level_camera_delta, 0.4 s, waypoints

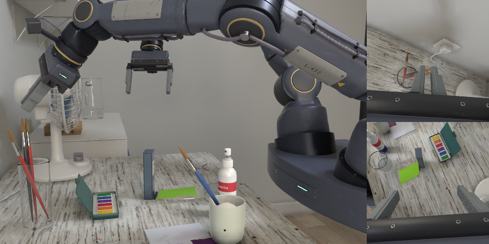R -104 83 1130, -4 87 -50, -100 0 9, 108. L -319 85 781, -67 74 6, -36 -39 85, 10. Camera 357, 0 16 99, 100 0 0

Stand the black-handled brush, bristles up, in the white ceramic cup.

R500500500 L473522505499500500500
